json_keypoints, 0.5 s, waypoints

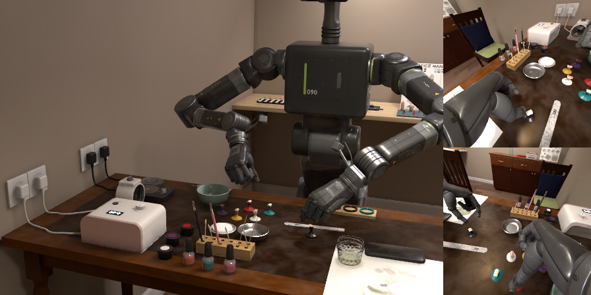R 438 -139 108, 7 49 -87, 100 -9 3, 46, tips -3 -22 116, 19 35 73, 6 44 74, -10 40 66, -21 39 59. L 530 54 73, -27 -40 -88, -83 56 0, 19, tips 15 -23 125, 15 -71 126, 7 -43 74, -10 -41 66, -21 -39 60. Base. Camera 1889 291 662, -90 -33 -28, -35 94 0
{"right": {"points": [429.2, -198.4, 212.0, 404.7, -136.0, 107.1, 470.7, -142.1, 109.0], "thumb": [-2.7, -22.2, 115.6], "index": [19.5, 34.8, 72.6], "middle": [6.4, 43.5, 74.2], "ring": [-10.0, 40.3, 65.7], "little": [-21.2, 39.3, 59.2]}, "left": {"points": [561.6, 102.1, 178.5, 513.4, 64.9, 73.2, 546.0, 43.0, 73.4], "thumb": [15.0, -22.9, 124.8], "index": [14.9, -70.8, 125.9], "middle": [6.6, -43.5, 73.9], "ring": [-9.8, -40.6, 66.0], "little": [-21.0, -38.8, 59.6]}, "base": [0.0, 0.0, 0.000]}

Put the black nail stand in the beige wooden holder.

{"right": {"points": [402.9, -184.9, 222.5, 361.5, -136.8, 115.3, 427.2, -125.8, 115.6], "thumb": [-2.5, -22.1, 115.7], "index": [19.4, 34.4, 73.2], "middle": [6.4, 43.7, 73.8], "ring": [-10.1, 40.3, 65.7], "little": [-20.9, 39.3, 59.3]}, "left": {"points": [542.8, 120.2, 169.3, 496.2, 86.2, 62.3, 528.0, 64.2, 62.4], "thumb": [15.2, -23.0, 124.9], "index": [14.8, -70.4, 125.9], "middle": [6.6, -43.6, 73.5], "ring": [-9.9, -40.7, 65.4], "little": [-21.6, -38.9, 58.9]}, "base": [0.0, -0.1, 0.000]}
